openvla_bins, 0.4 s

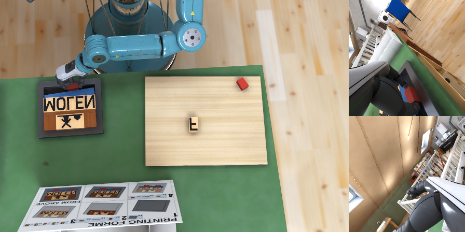R -387 -250 1058, 43 87 -25, -90 40 -19, 96, tips 15 -12 123, 21 106 124, 4 106 125. L -338 -100 1535, -3 49 87, 99 -12 10, 19, tips 15 -23 124, 15 -69 125, 7 -45 63. Base. Camera 1492, 6 -29 -96

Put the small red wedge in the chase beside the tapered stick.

128 128 128 128 128 128 255 128 128 128 128 128 128 128 128 128 128 130 135 128 128 128 8 128 128 128 128 128 128 128 128 128 128 128 128
